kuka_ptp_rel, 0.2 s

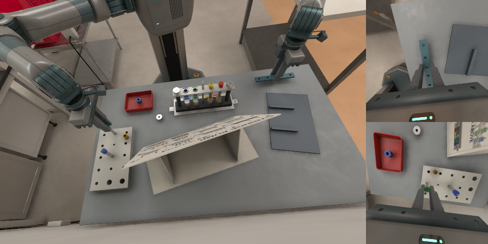R joints 116 57 -113 96 -77 87 -39, 603 -409 100, 0 0 -100, 97 -25 0, 16. L joints 96 55 -94 102 94 -90 -57, 596 348 36, -1 0 -100, 97 -25 -1, 23. Torso joints 573. Camera 992 -161 659, -47 6 -88, 32 94 -10

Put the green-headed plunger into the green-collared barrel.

R: PTP_REL {A1 0.99, A2 -0.19, A3 0.58, A4 -0.53, A5 0.72, A6 1.44, A7 -0.22}
R: GRIP(0.3)
L: GRIP(13.2)
